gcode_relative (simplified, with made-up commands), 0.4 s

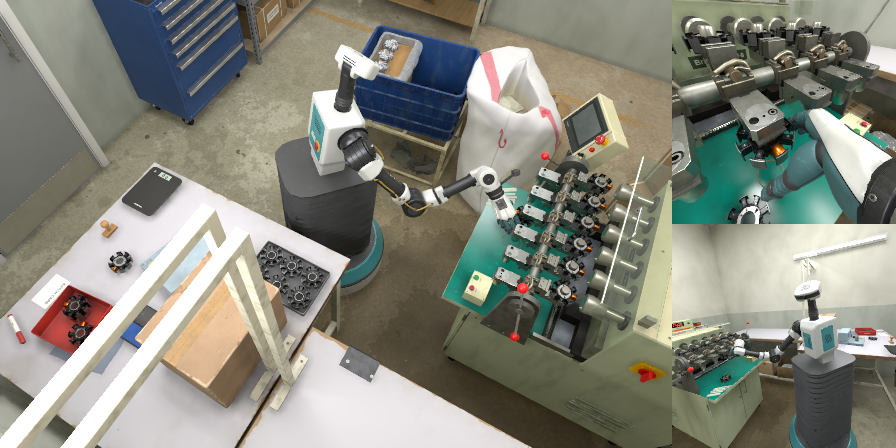R 608 -514 869, 56 -18 -81, -22 -97 6, 96, tips 15 -12 123, 21 105 124, 4 105 125, -12 106 121, -27 100 104. Base. Camera -397 -1249 2469, 17 50 -85, 95 -32 0

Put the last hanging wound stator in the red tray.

G91 G1 X17.9 Y-6.6 Z18.3 A-0.1 B0.0 C5.5 S96.0
